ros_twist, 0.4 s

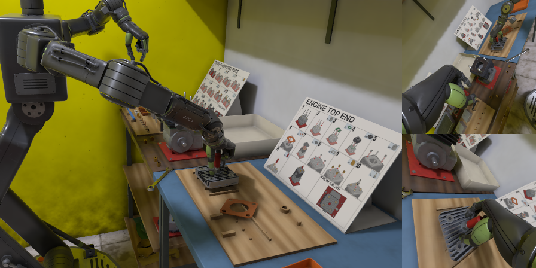R 538 -293 62, 6 4 -100, 71 70 7, 46, tips 16 13 124, 24 74 125, 6 75 125, -10 40 66, -21 39 59. L 363 133 354, 0 0 -100, -82 57 0, 10, tips 15 -29 124, 16 -65 125, 7 -44 74, -10 -41 66, -22 -39 60. Base. Camera 112 -1225 559, 34 87 -35, 94 -35 4

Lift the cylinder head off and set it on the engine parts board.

right_twist: {linear: {x: 0.007, y: -0.001, z: 0.055}, angular: {x: 0.00, y: 0.00, z: 0.00}}
right_gripper: {position: 0.044}
right_thumb: {thumb_x: -0.002, thumb_y: 0.016, thumb_z: -0.001}
right_index: {index_x: 0.000, index_y: 0.000, index_z: 0.000}
right_middle: {middle_x: 0.000, middle_y: 0.000, middle_z: 0.000}
right_ring: {ring_x: 0.000, ring_y: 0.000, ring_z: 0.000}
right_little: {little_x: 0.000, little_y: 0.000, little_z: 0.000}
left_twist: {linear: {x: 0.001, y: -0.001, z: 0.000}, angular: {x: 0.00, y: 0.00, z: 0.00}}
left_gripper: {position: 0.010}
left_thumb: {thumb_x: 0.000, thumb_y: 0.000, thumb_z: 0.000}
left_index: {index_x: 0.000, index_y: 0.000, index_z: 0.000}
left_middle: {middle_x: 0.000, middle_y: 0.000, middle_z: 0.000}
left_ring: {ring_x: 0.000, ring_y: 0.000, ring_z: 0.000}
left_little: {little_x: 0.000, little_y: 0.000, little_z: 0.000}
cmd_vel: {linear: {x: 0.000, y: 0.000}, angular: {z: 0.000}}
